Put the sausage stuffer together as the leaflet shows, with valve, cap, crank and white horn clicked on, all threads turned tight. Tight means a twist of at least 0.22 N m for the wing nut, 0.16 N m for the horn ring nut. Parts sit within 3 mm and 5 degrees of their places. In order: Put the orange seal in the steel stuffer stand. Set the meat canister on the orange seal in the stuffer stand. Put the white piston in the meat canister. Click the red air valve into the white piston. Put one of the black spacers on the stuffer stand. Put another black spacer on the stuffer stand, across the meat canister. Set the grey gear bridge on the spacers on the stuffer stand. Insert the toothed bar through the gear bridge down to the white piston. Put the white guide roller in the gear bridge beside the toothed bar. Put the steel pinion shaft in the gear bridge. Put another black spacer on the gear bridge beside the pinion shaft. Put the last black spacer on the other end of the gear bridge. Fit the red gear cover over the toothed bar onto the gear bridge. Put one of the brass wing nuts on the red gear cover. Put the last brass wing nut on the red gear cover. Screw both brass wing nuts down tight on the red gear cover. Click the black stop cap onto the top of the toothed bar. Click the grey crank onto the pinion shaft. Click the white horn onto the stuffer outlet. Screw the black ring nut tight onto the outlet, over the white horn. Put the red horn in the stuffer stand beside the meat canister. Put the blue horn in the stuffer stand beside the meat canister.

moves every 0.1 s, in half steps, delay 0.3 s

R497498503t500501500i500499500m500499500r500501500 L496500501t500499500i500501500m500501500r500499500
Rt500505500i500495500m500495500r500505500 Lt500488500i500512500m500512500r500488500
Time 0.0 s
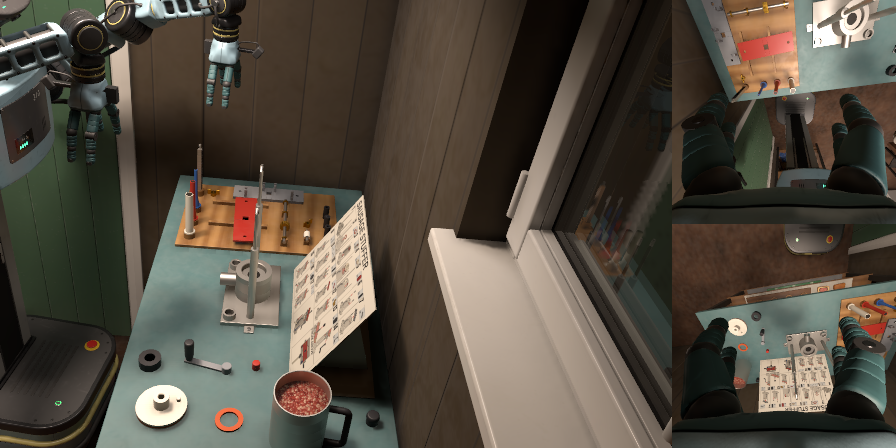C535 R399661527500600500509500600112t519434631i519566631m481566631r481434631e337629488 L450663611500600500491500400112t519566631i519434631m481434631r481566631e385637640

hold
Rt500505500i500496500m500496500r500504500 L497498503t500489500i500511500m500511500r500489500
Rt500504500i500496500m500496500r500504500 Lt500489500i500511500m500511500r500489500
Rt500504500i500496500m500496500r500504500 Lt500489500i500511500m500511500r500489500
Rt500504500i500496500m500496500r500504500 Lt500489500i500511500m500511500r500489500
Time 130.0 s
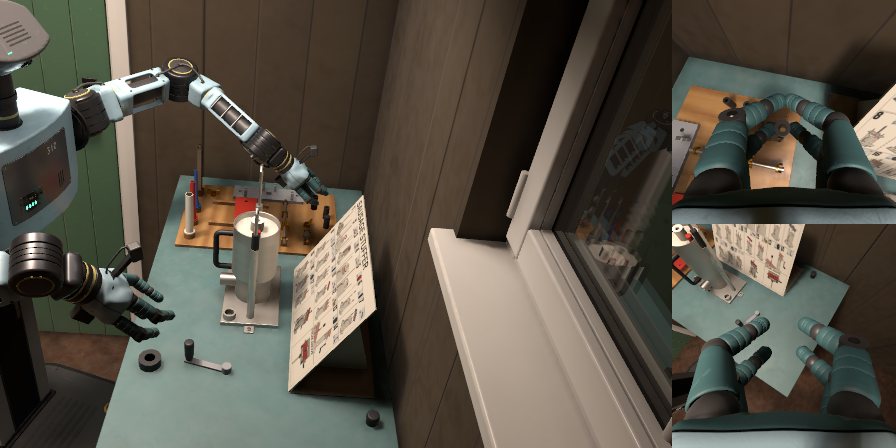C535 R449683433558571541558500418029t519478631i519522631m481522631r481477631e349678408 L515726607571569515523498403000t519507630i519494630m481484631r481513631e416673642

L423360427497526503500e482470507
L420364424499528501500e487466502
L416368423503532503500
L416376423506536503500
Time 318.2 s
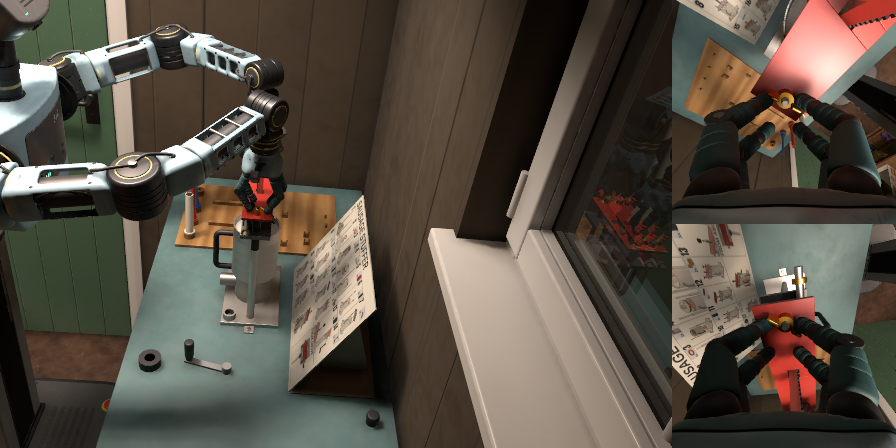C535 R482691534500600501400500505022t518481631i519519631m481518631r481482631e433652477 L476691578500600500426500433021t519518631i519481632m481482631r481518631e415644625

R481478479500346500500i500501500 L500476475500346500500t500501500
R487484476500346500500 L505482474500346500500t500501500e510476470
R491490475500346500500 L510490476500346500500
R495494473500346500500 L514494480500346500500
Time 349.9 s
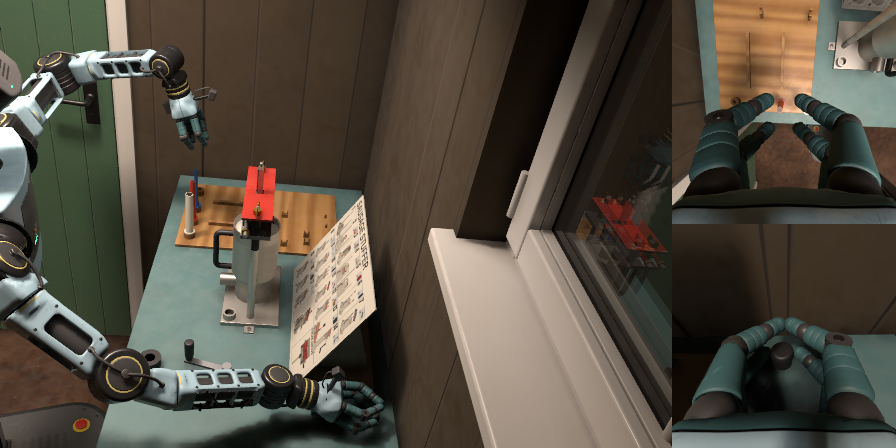C535 R554764462597525504505500400000t519495631i519508630m481518631r481477631e431726436 L433703619534594503508500400020t519518631i519482631m481482631r481518631e341674629

hold
hold
hold
hold
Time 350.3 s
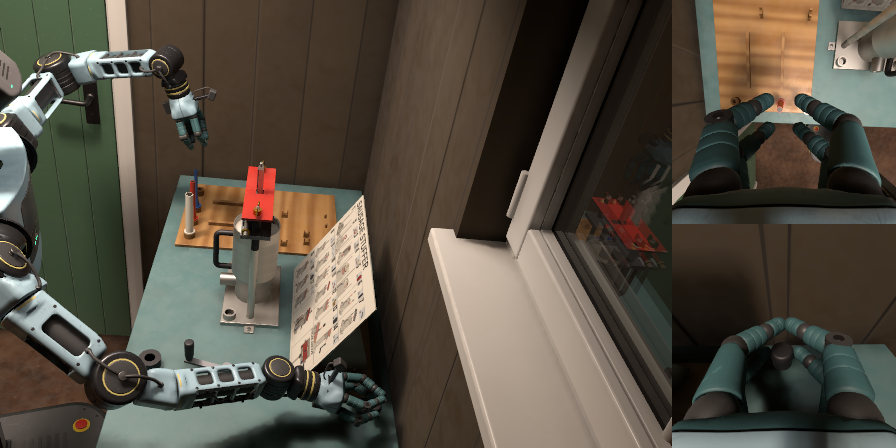C535 R554758462597525504504500400000t519495631i519508630m481518631r481477631e431724432 L433703619534594503508500400020t519518631i519482631m481482631r481518631e341674629

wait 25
Rt500501499
hold
hold
Rt500502499i500497498
R494494497497500497500
R477476486483494486500
R457456478467486473500i500497499
R442436479450478459500
R433426488439474448500e454502424
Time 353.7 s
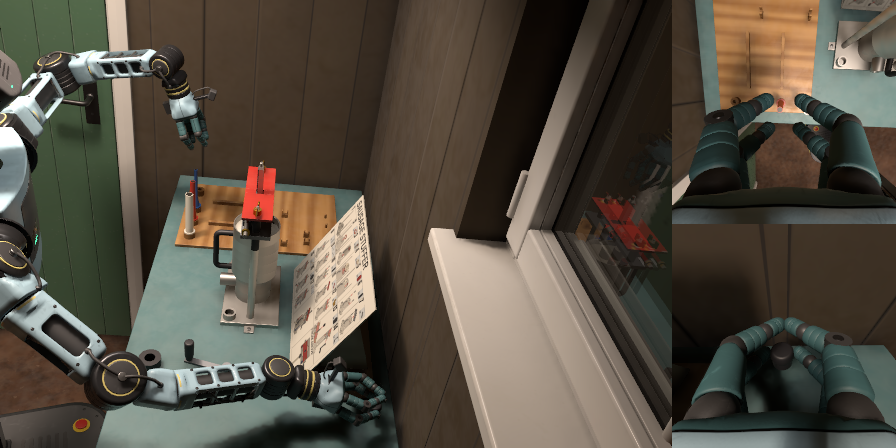C535 R553757462597524504505499400000t519494630i519507630m481518631r481477631e431724432 L433703619534594503508500400020t519518631i519482631m481482631r481518631e341674629

R434422505434474441500e461496437
R435424518433474437500
R441426529433476434500
R444428535433478431500
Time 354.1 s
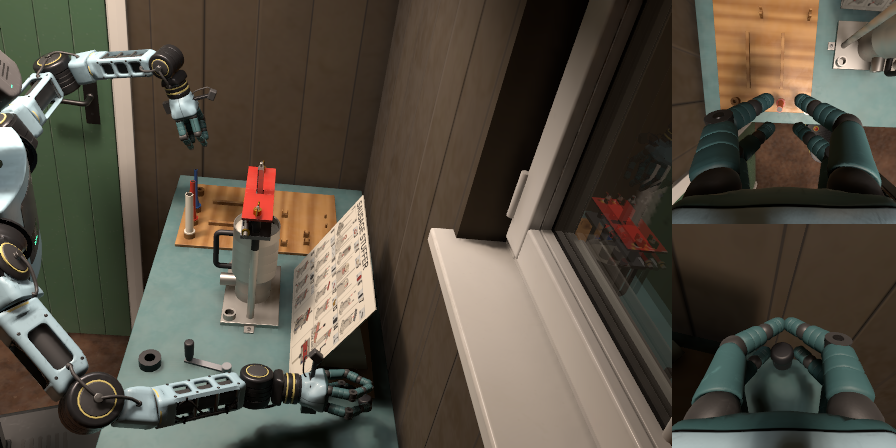C535 R544747459599504511512470406000t519494630i519508630m481518631r481477631e425726420 L433703618534594503508500400020t519518631i519482631m481482631r481518631e341674629

R447430540434480430500
R447432543436482429500
R450434546438484426500
R452434549440484424500
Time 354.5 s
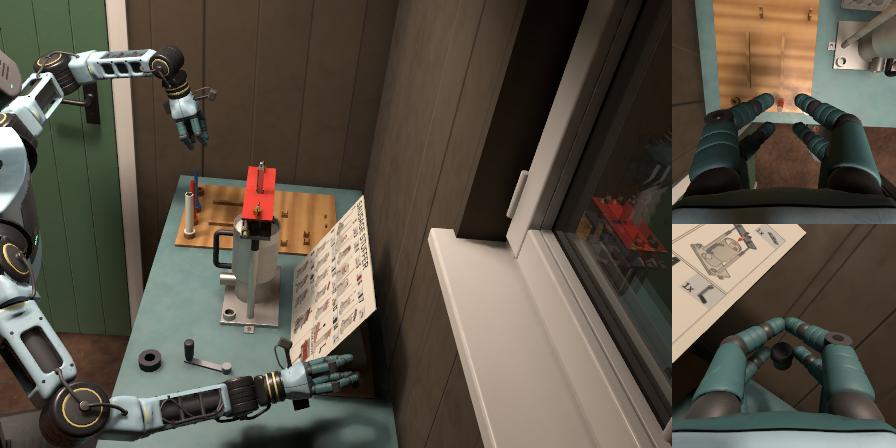C535 R535734463593476528504433426000t519494630i519508630m481518631r481477631e421724413 L433703619534594503508500400020t519518631i519482631m481482631r481518631e341674629

R455436549441486423500
R458436551441488423500e531474517
R458438551443488421500
R460436553444490420500
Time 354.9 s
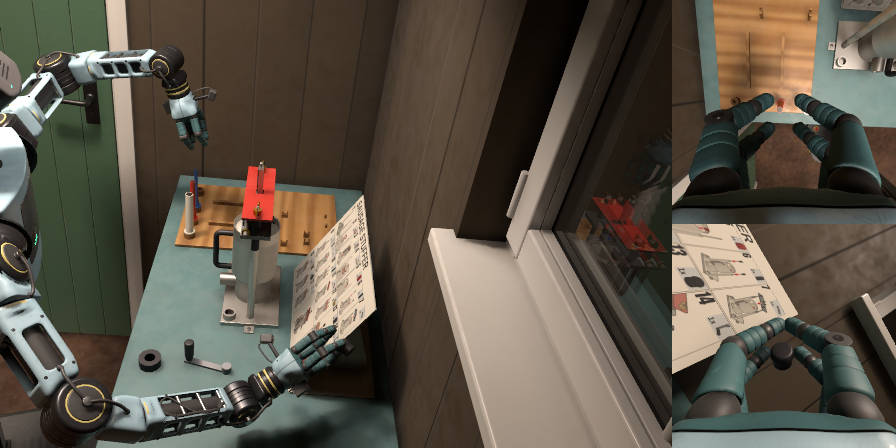C535 R527723471575453548477415452000t519494630i519508630m481518631r481477631e422721412 L433703618534594503508500400020t519518631i519482631m481482631r481518631e341674629

R461438554447490417500
R462436556450492417500
R462438556451492416500
R462436556452492417500
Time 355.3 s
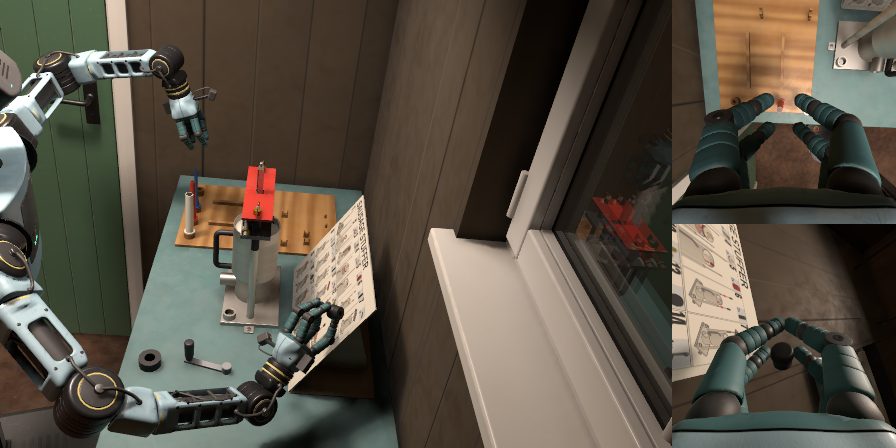C535 R520713480548444568442422477000t519494630i519508630m481518631r481477631e426717414 L433703618534594503508500400020t519518631i519482631m481482631r481518631e341673629

R465438556454492416500
R465436556455492414500
R467438557457494413500
R467438557457494413500i500496499
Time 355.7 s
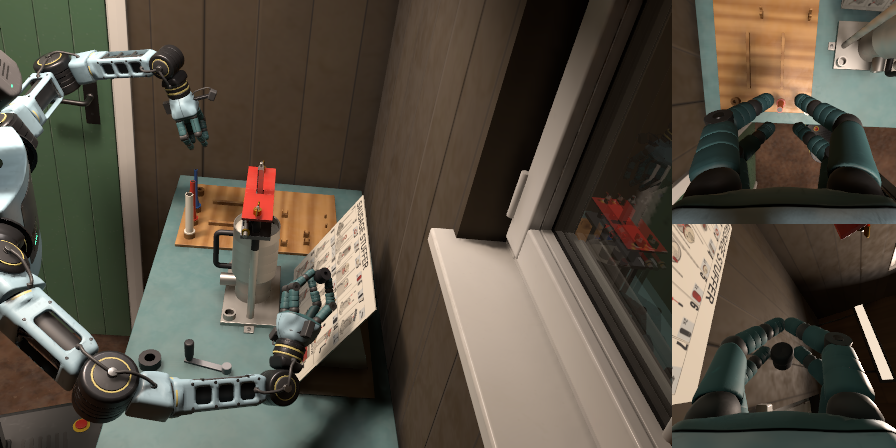C535 R513703490518450584412453491000t519494630i519508630m481518631r481477631e432712418 L433703619534594503508500400020t519518631i519482631m481482631r481518631e341673629

R467438557460494413500t500503500
R464438557460494413500
R465440556462494413500
R467440557462494413500t500502499e516432518
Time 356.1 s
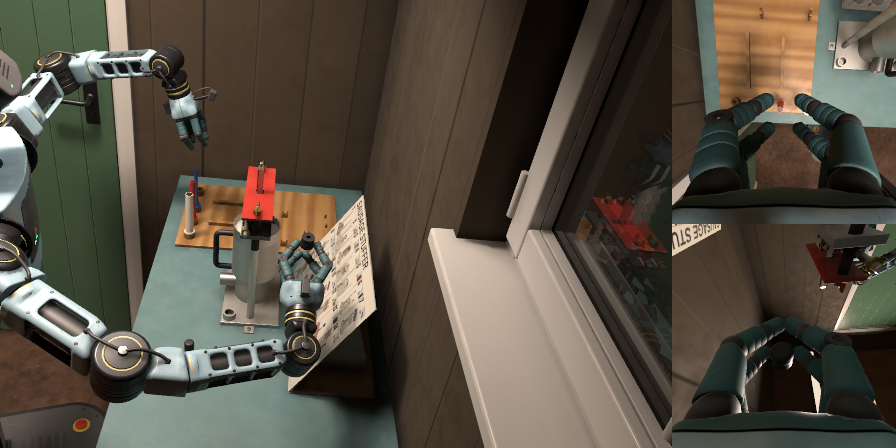C535 R507693500494469595400500494000t519494630i519507630m481518631r481477631e437704423 L433703619534594503508500400020t519518631i519482631m481482631r481518631e341673629

R467442557462494413500e516428518
R465442558464494411500e510428515
R465442558465494413500
R467444557467494411500
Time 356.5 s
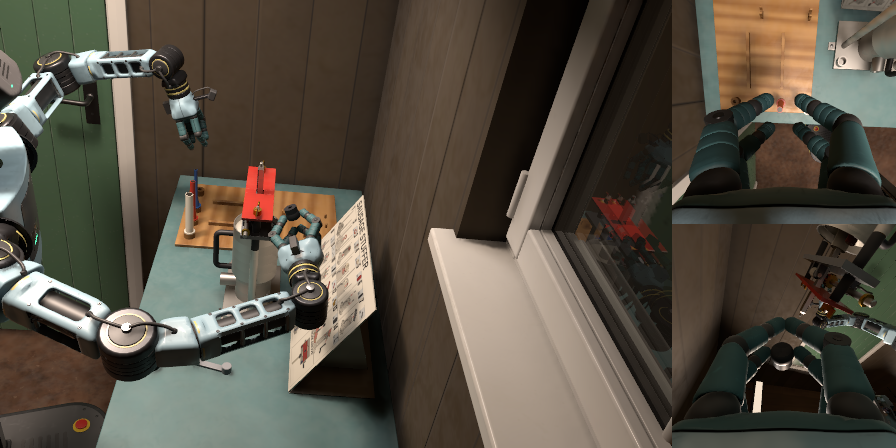C535 R501684510482497598413546485000t519495631i519508631m481518631r481477631e441694426 L433703619534594503508500400020t519518631i519482631m481482631r481518631e341673629

R465444556467494411500
R465448556468494410500
R464448557468494410500
R465450556469494411500
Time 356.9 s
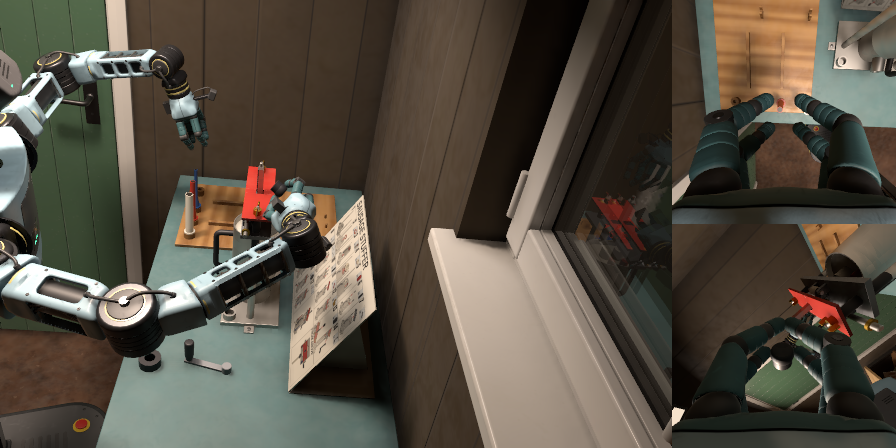C535 R496676520484525595446579470000t519495631i519508631m481518631r481477631e442682428 L433703619534594503508500400020t519518631i519482631m481482631r481518631e341673629

R467452557469494411500
R465456556471496410500
R467460554472496408500
R467464554472496408500e482440513
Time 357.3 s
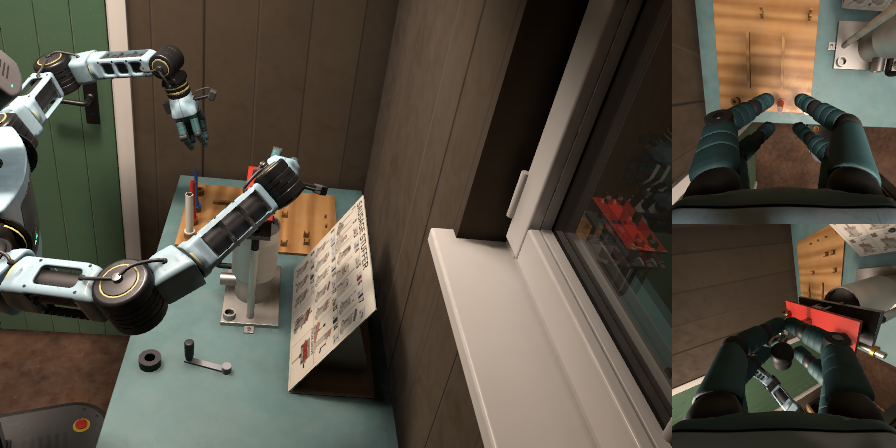C535 R491668529500547588493588453000t519495631i519508631m481518631r481477631e441672430 L433703619534594503508500400020t519518631i519482631m481482631r481518631e341673629

R467468551475498408500e482444513
R468472550475498408500i500497498e482448513
R469478548478498408500e482454513
R472486546478498408500
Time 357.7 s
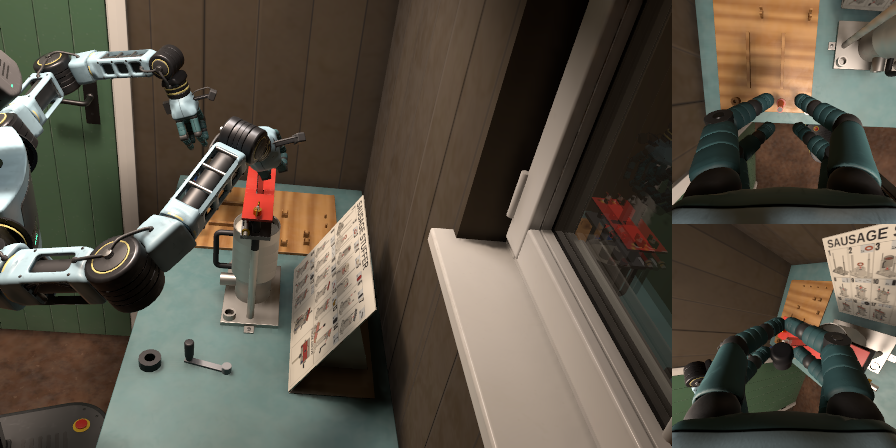C535 R487662539525554580537571440000t519494631i519508631m481518631r481477631e439663432 L433703619534594503508500400020t519518631i519482631m481482631r481518631e341673629

R475498543481498408500t500502499
R478510537484498414500
R482528527488498432500
R486540517492498453500
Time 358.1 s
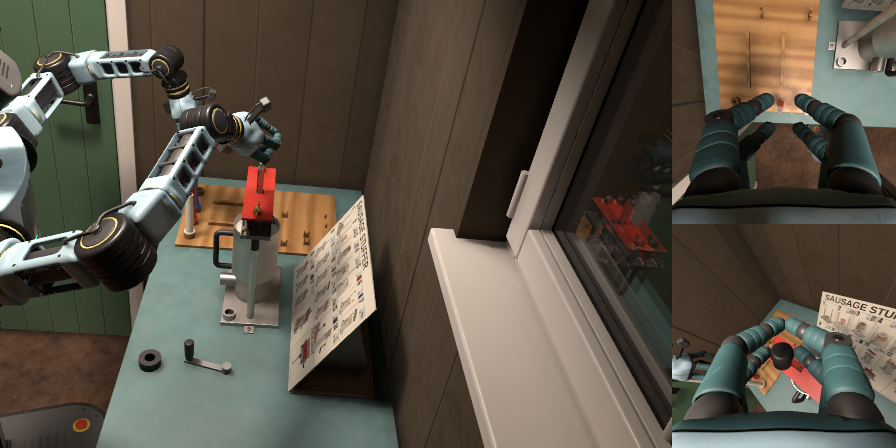C535 R483659547551544574566534433000t519495631i519508630m481518631r481477631e436654434 L433703619534594503508500400020t519518631i519482631m481482631r481518631e341673629

R492534506497500475500
R496520501
hold
hold
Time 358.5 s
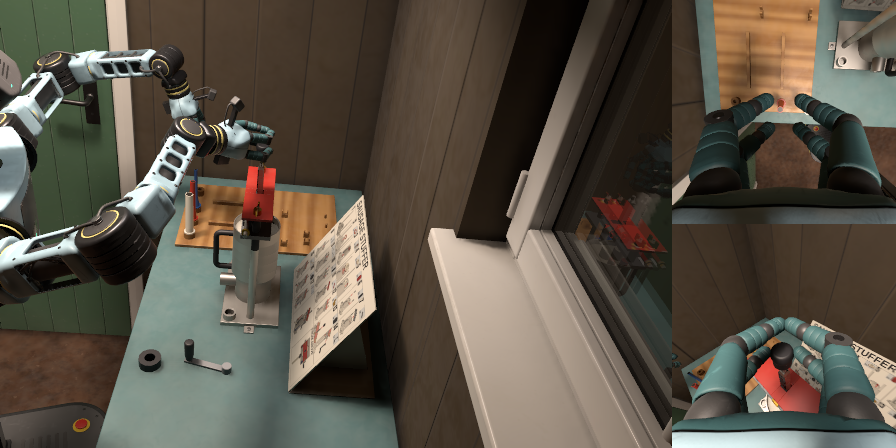C535 R480663552564527572574503433000t519495631i519508630m481518631r481477631e435653436 L433703619534594503508500400020t519518631i519482631m481482631r481518631e341673629

hold
hold
R499498496
hold
R499498493
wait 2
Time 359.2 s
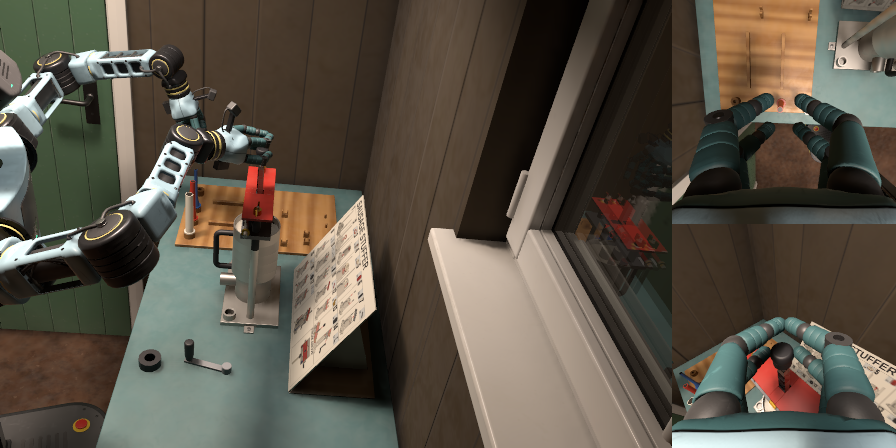C535 R480664552565525572574501433000t519495631i519508630m481518631r481477631e436654436 L433703619534594503508500400020t519518631i519482631m481482631r481518631e341673629

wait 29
R497500497500500497500
R497502497
R499510499
R499516499501500499500
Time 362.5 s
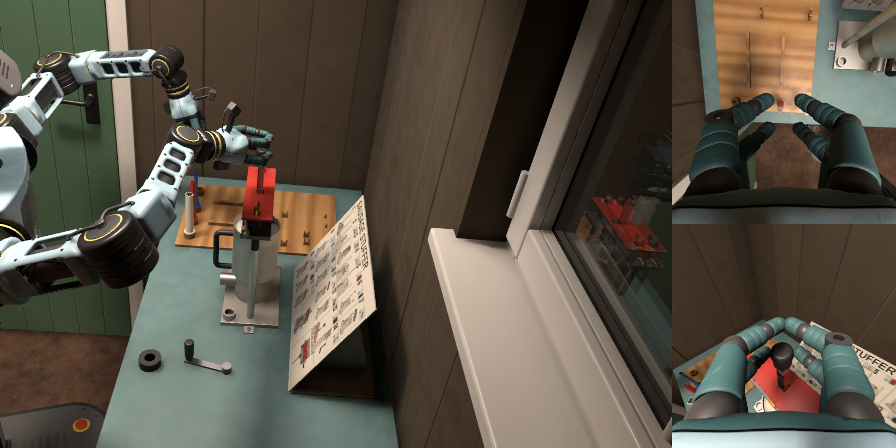C535 R480664551565525572574501433000t519495631i519508630m481518631r481477631e436654436 L433703619534594503508500400020t519518631i519482631m481482631r481518631e341673629

R499522499
R497522497
R497516497
hold
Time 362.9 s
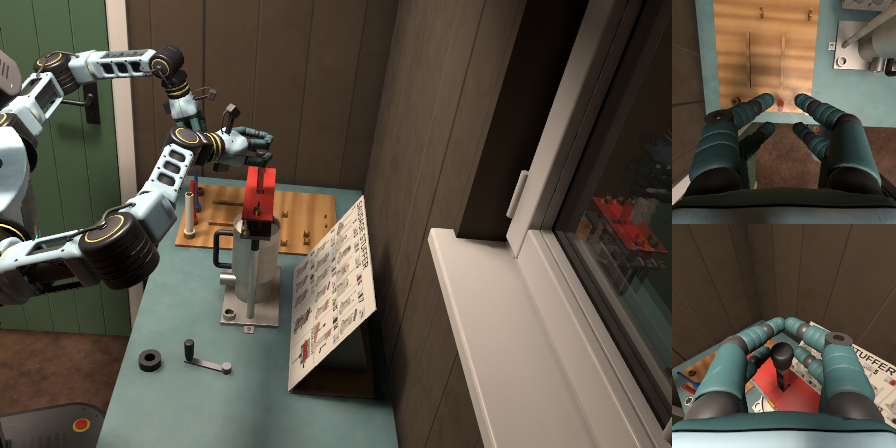C535 R480666552565525572574500433000t519495631i519508630m481518631r481477631e437655436 L433703619534594503508500400020t519518631i519482631m481482631r481518631e341673629

hold
hold
hold
hold
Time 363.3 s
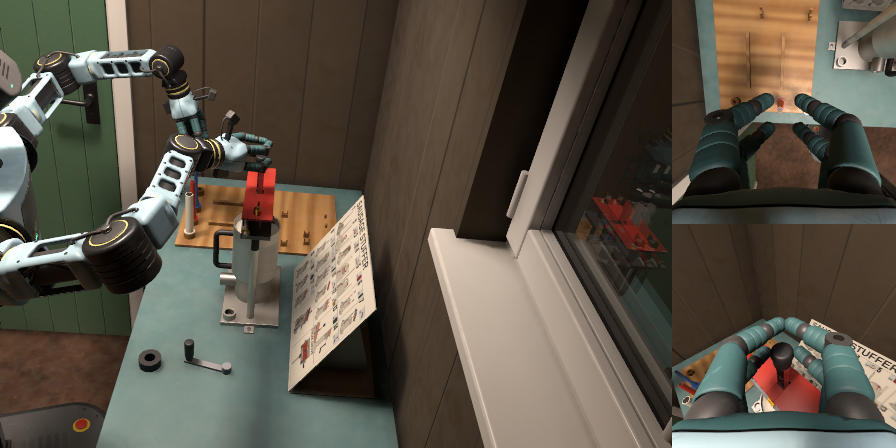C535 R480669552565524572574500433000t519495631i519508630m481518631r481477631e437657436 L433703619534594503508500400020t519518631i519482631m481482631r481518631e341673629

R499500499
hold
R499502499
hold
hold
hold
R500500497
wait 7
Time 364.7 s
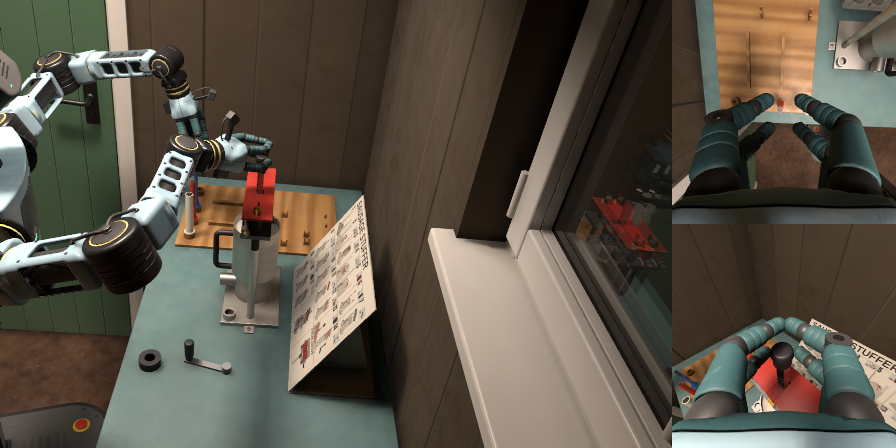C535 R480669552565524572574500433000t519495631i519508630m481518631r481477631e438657436 L433703619534594503508500400020t519518631i519482631m481482631r481518631e341673629

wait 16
Rt500498500i500500499m500497499r500504499
Rt500487501i500511501m500503500r500499500
Rt500478501i500520501m500509500r500495500
Rt500478500i500521501m500510500r500494500
Rt500486499i500514500
hold
Rt500499500r500499500
Rt500501500i500501500
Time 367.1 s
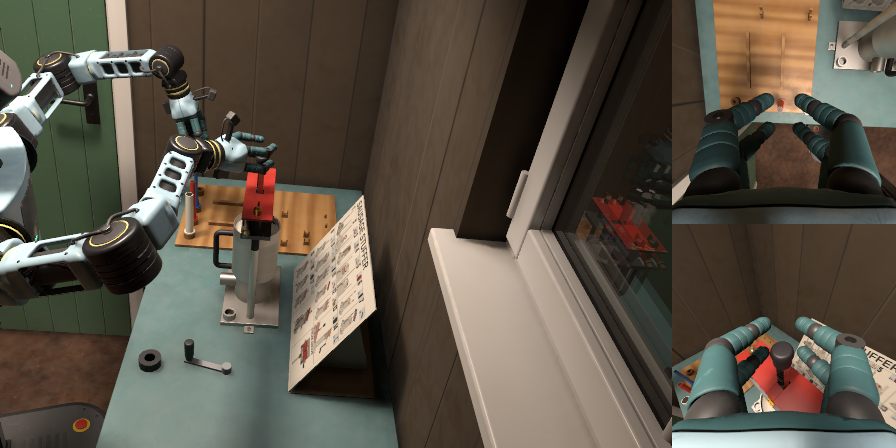C535 R480669552565524572574500433032t519476632i519523631m481525631r481473631e438657436 L433703619534594503508500400020t519518631i519482631m481482631r481518631e341673629

R497484500i500499500
R496468501i500499500
R494464500
R496474499
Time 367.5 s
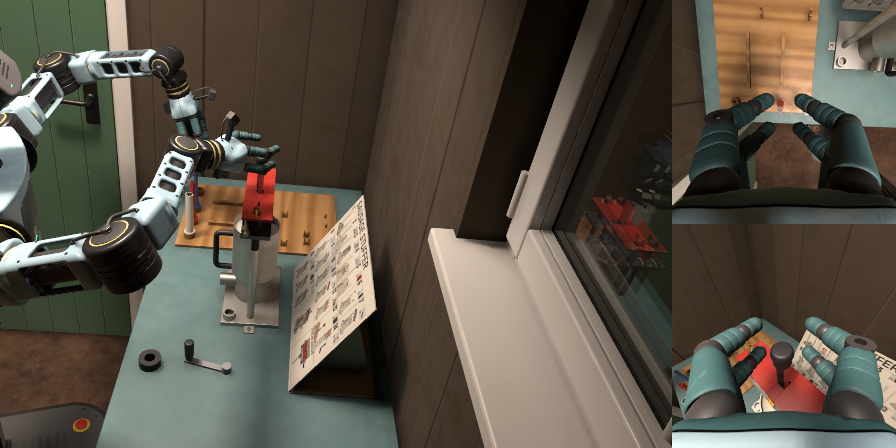C535 R480669552565524572574500433043t519471631i519530631m481529631r481471631e438657436 L433703619534594503508500400020t519518631i519482631m481482631r481518631e341673629

Re496490501
hold
hold
hold
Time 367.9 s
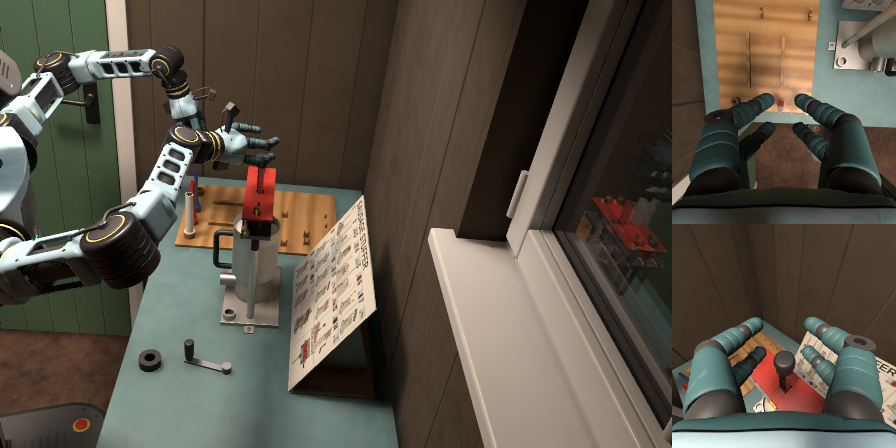C535 R480664552565524572574500433042t519471631i519529631m481529631r481471631e437655436 L433703619534594503508500400020t519518631i519482631m481482631r481518631e341673629

Rt500505500i500495500m500495500r500505500
hold
Ri500495500m500495500r500505500
Rt500505500i500495500m500495500r500505500
Ri500495500m500495500r500505500
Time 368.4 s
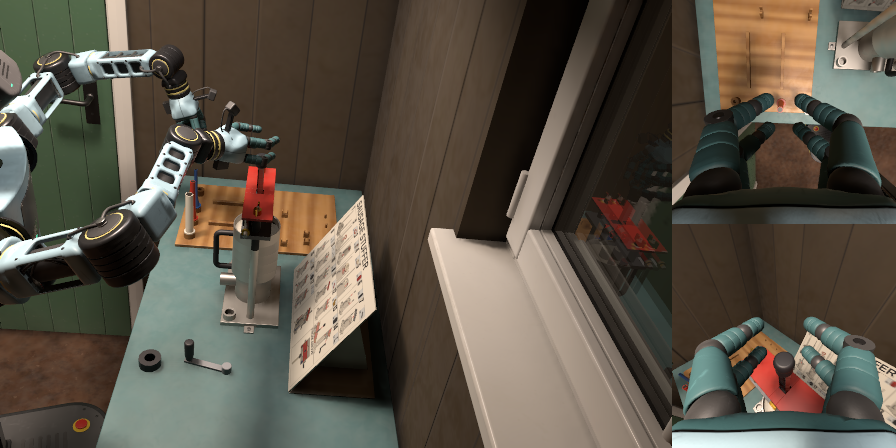C535 R480664552565524572574500433038t519473631i519527631m481528631r481473631e436654436 L433703619534594503508500400020t519518631i519482631m481482631r481518631e341673629

Rt500504500i500495500m500495500r500505500
Rt500504500i500495500m500495500r500505500
Rt500504500i500495500m500495500r500505500
Rt500504500i500495500m500495500r500505500
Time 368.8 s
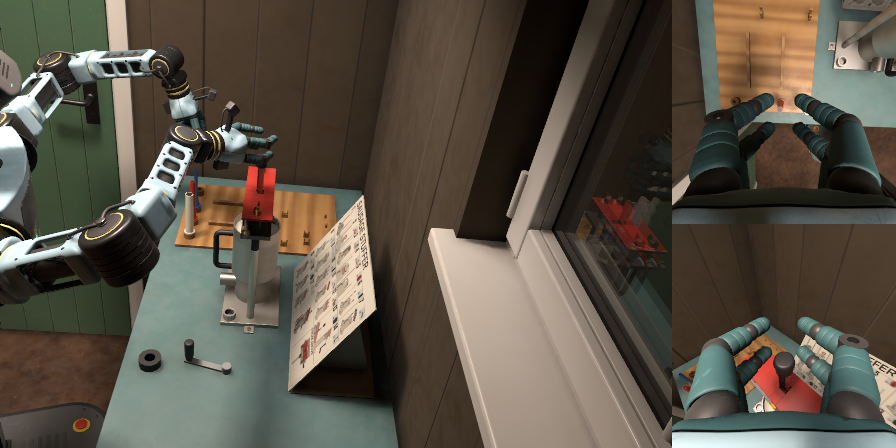C535 R480664552565524572574500433027t519479631i519521631m481522631r481479631e436654436 L433703619534594503508500400020t519518631i519482631m481482631r481518631e341673629

Rt500504500i500495500m500495500r500505500
Rt500504500i500495500m500495500r500505500
Rt500504500i500495500m500495500r500505500
Rt500504500i500495500m500495500r500505500
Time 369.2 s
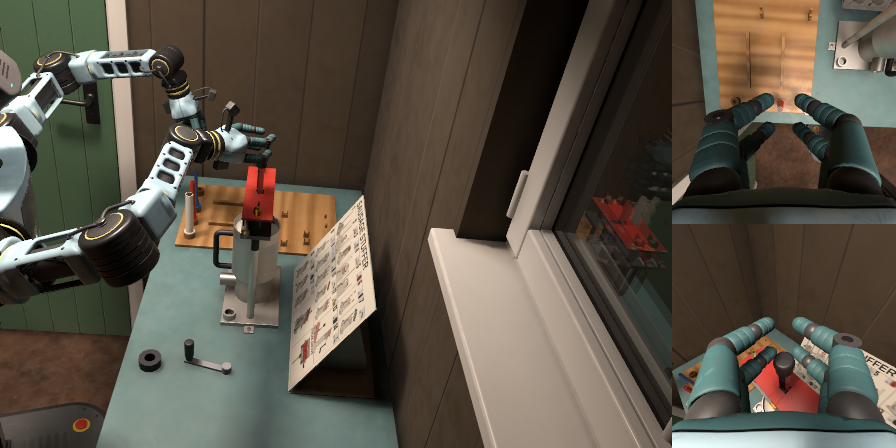C535 R480664552565524572574500433016t519483631i519516631m481516631r481484631e436654436 L433703619534594503508500400020t519518631i519482631m481482631r481518631e341673629

Rt500504500i500495500m500495500r500505500
Rt500504500i500495500m500495500r500505500
Rt500504500i500495500m500495500r500505500
Rt500504500i500496500m500496500r500504500
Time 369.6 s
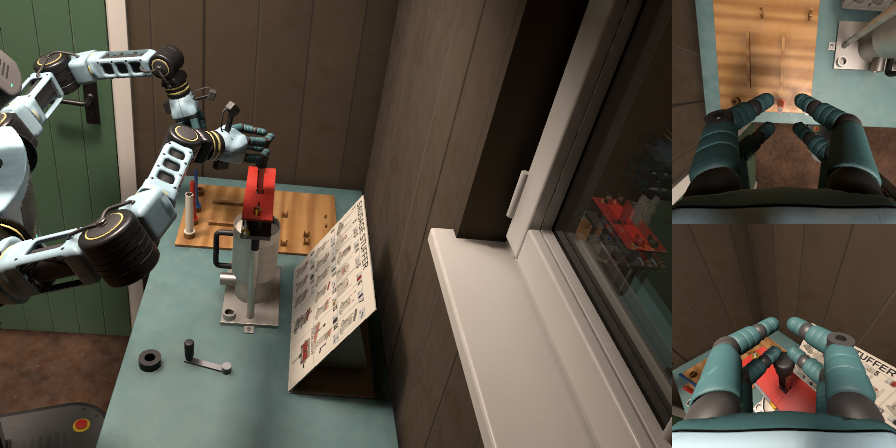C535 R480664552565524572574500433006t519488631i519510631m481511631r481490631e436654436 L433703619534594503508500400020t519518631i519482631m481482631r481518631e341673629

Rt500504500
R497500497t500505498i500492496m500492496r500509496
R497506497i500492496r500509496
R497512497t500503498i500493497m500493497r500507497
R499516496t500503499
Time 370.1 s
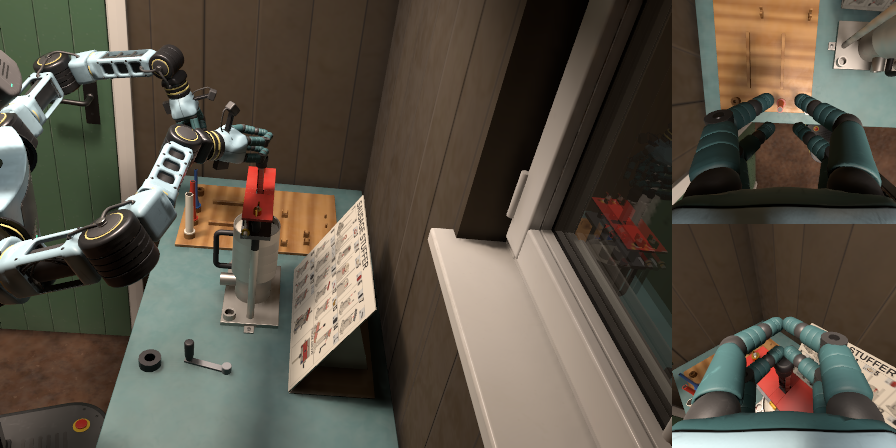C535 R480664552565524572574500433000t519493631i519506632m481507632r481493632e436654436 L433703619534594503508500400020t519518631i519482631m481482631r481518631e341673629

R499516496
Rm500494498
hold
Rr500506498
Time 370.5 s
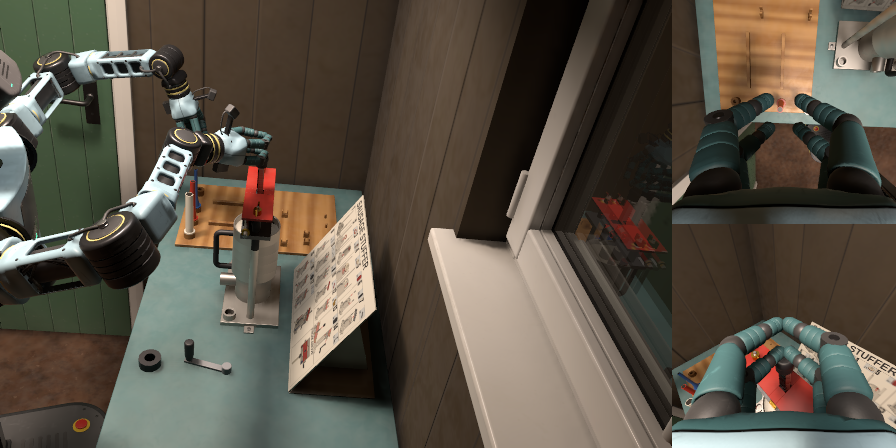C535 R480666552565524572574500433000t519493631i519505631m481506631r481494631e437655436 L433703619534594503508500400020t519518631i519482631m481482631r481518631e341673629

Rt500503499i500495498
Rm500495497r500505497
hold
R499496496497500503500t500499499i500499498m500499498r500501498
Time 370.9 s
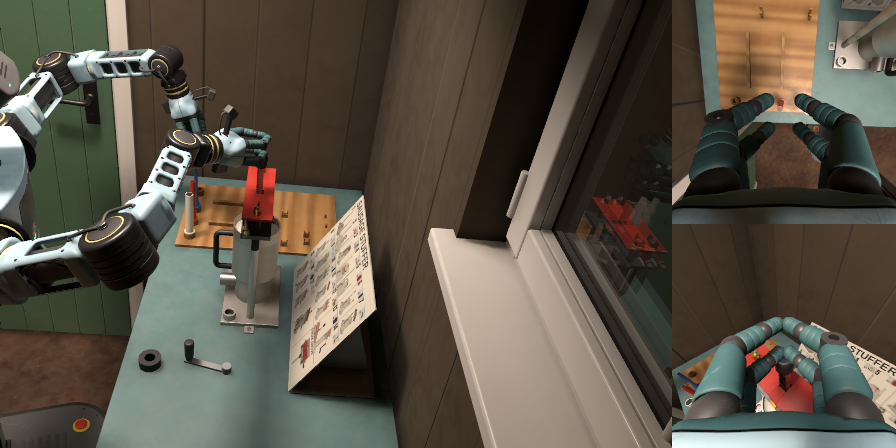C535 R479666552566523572574500433000t519493631i519505631m481506631r481494632e437655436 L432703619534594503508500400020t519518631i519482631m481482631r481518631e341673629

R494476492497500506500t500490500i500510500m500510500r500490500
R487468476496502510500t500481500i500520500m500520500r500480500
R474472458493504516500t500482500i500521500m500521500r500479500
R458506434486508526500t500488500i500515500m500515500r500485500e473478456
R450542414482512536500m500507500
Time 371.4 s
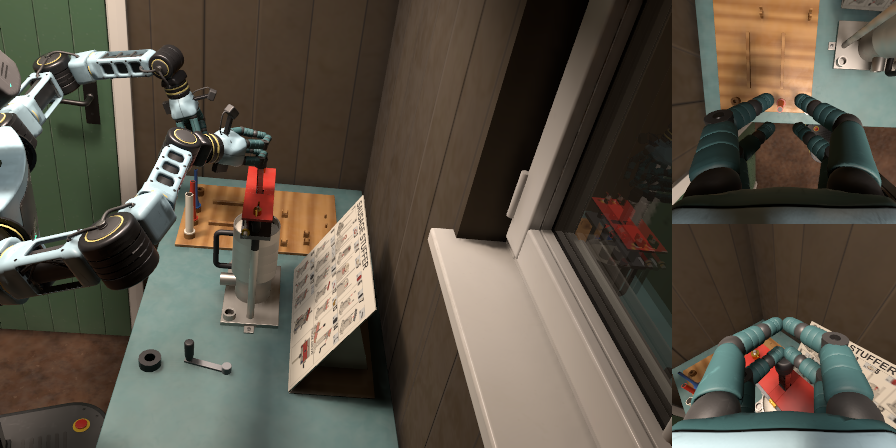C535 R480665552565525572574500433000t519490631i519507631m481508630r481492631e436655436 L433704619534594503508500400020t519518631i519482631m481482631r481518631e341673629

R448580404478516545500
R452604400475522554500i500501500r500499500
R458618403474526558500
R462626407472530560500t500501500m500499500r500501500e495518470
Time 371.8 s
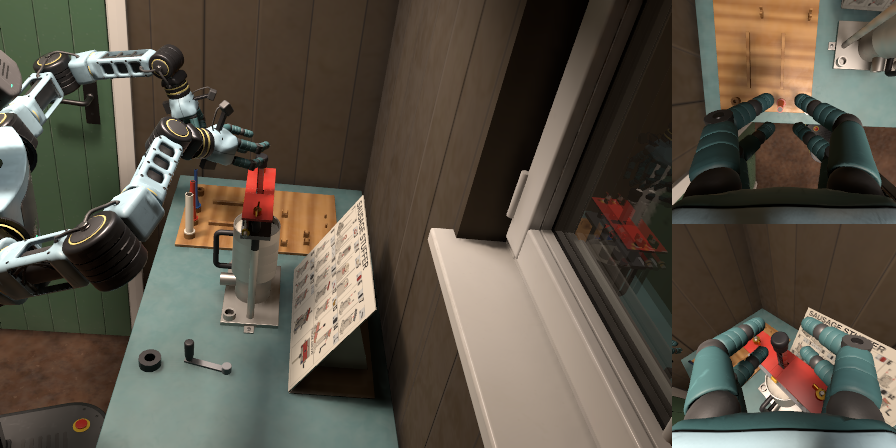C535 R474665543564537567571505430038t519473631i519527631m481527631r481473631e433651429 L432703619534594503508500400020t519518631i519482631m481482631r481518631e341673629

R468632410472532563500e500518480
R474634410470534565500
R484638411471538570500
R491640412470542571500
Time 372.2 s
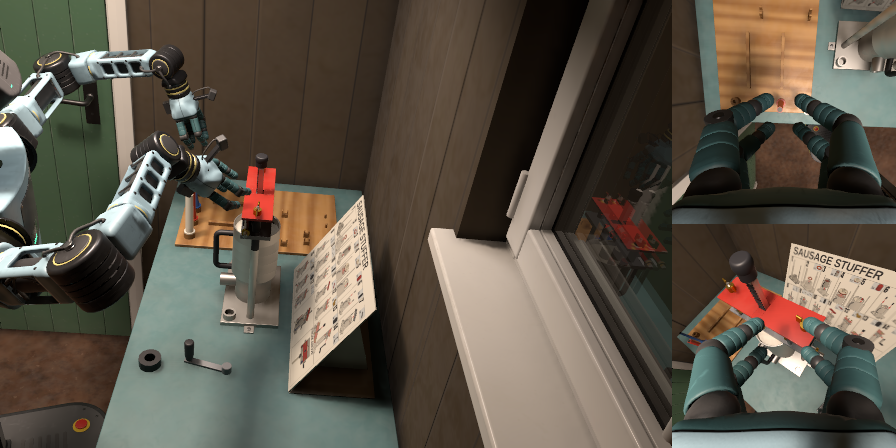C535 R467684526557564552558515420039t519472631i519527631m481528631r481472631e431654421 L433703619534594503508500400020t519518631i519482631m481482631r481518631e341673629

R501642417471546572500
R509642419472546574500e527540518
R518644422474546572500
R526644425477544567500
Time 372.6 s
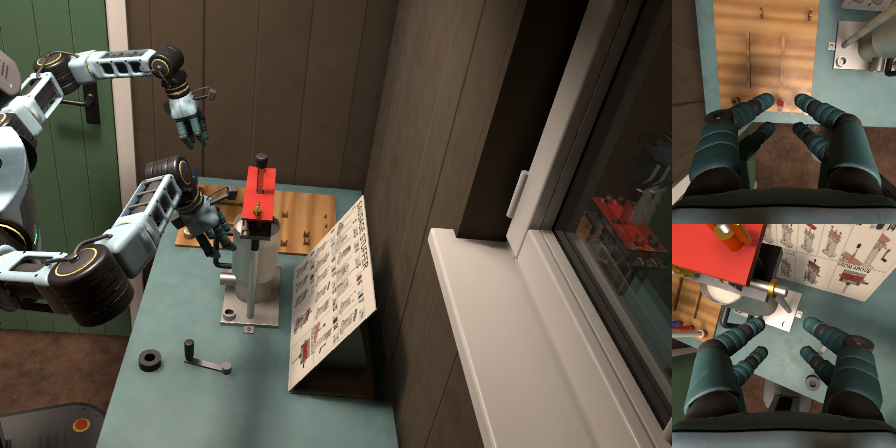C535 R464707512536588531533519408038t519473631i519527631m481527631r481473631e432659419 L433703619534594503508500400020t519518631i519482631m481482631r481518631e341673629

R532646430481542560500
R533646437485536550500
R529632447490528538500
R522608457493520527500
